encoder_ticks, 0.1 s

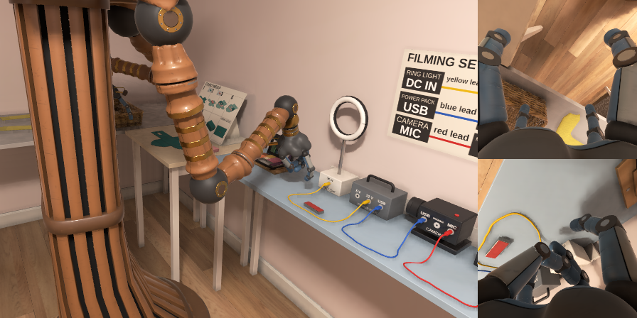R joints 2 11 -25 110 0 -100 15, 646 -52 75, 35 5 -94, 93 13 35, 0, tips 0 33 117, 45 0 179, 0 -7 152, -44 0 179. L joints 40 57 86 99 -57 -98 -46, 72 831 107, 0 0 -100, 0 -100 0, 195, tips 0 110 179, 110 0 179, 0 -110 179, -110 0 179. Torso joints 383. Camera -146 -1084 599, 43 83 -35, 90 -44 5
2074,2173,1759,3303,2045,908,2220,0,0,33,117,45,0,179,0,-7,152,-44,0,179,2507,2692,3030,3171,1398,934,1529,195,0,110,179,110,0,179,0,-110,179,-110,0,179,383

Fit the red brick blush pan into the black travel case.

2116,2137,1786,3341,2044,898,2161,1,0,34,119,45,-1,179,0,-15,144,-44,0,179,2507,2692,3030,3171,1398,935,1529,195,0,110,179,110,0,179,0,-110,179,-110,0,179,383
